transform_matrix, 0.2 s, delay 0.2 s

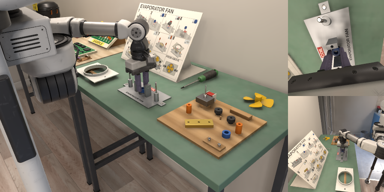R 585 110 26, 0 0 -100, -100 -6 0, 22. Base. Camera 96 -648 483, 48 73 -48, 82 -57 -6
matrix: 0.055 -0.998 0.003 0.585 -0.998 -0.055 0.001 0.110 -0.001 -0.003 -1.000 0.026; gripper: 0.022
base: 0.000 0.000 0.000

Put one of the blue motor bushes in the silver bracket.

matrix: 0.056 -0.998 0.003 0.587 -0.998 -0.056 0.001 0.112 -0.001 -0.003 -1.000 0.018; gripper: 0.012
